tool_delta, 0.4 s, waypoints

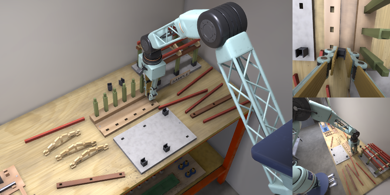R 57 1329 1200, 0 100 0, -52 0 85, 21. Base. Camera 1379, 2 75 66, 100 -3 0

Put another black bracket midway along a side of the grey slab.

R539453461500500496479
